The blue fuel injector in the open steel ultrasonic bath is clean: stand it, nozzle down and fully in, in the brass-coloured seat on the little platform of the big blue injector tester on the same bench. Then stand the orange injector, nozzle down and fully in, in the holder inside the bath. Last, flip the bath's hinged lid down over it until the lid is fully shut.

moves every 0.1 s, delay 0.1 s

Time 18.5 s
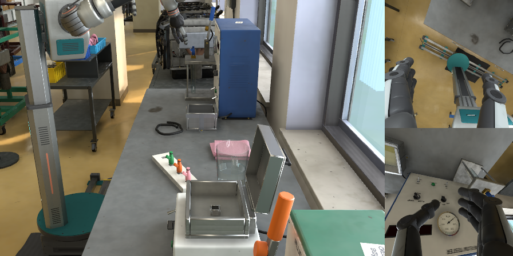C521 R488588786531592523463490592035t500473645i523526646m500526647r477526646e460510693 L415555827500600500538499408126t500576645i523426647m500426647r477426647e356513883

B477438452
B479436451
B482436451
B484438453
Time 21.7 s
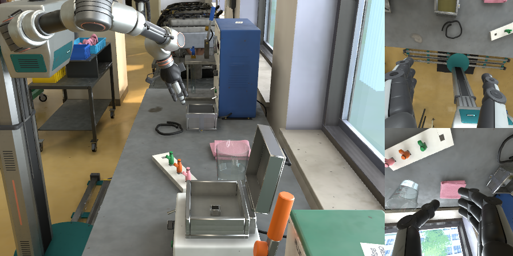C521 R488617620534592518477490597035t500473645i523526646m500526647r477526646e428529546 L443555717500600500501500400126t500576645i523426647m500426647r477426647e409513791

R490536461500491500500e479535466
R491536460500492500500
R491536461500492500500
R491535464500493500500
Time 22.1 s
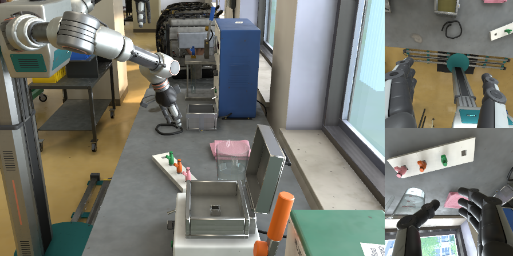C521 R484632605532592522466490593035t500473645i523526646m500526647r477526646e420542531 L443555716500600500501500400126t500576645i523426647m500426647r477426647e409512791

R492531467500494500500
R494523476500495500500
R496515484500496500500
R498507493
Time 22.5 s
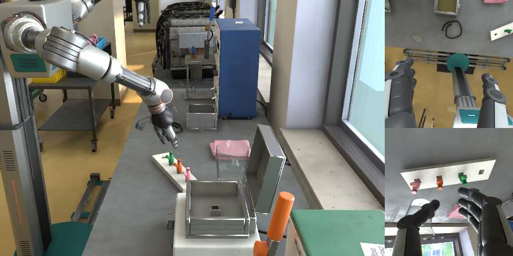C521 R480647589529592525456489589035t500473645i523526646m500526647r477526646e412551524 L443555716500600500501500400126t500576645i523426647m500426647r477426647e409512791

hold
R500500500
hold
R501501500
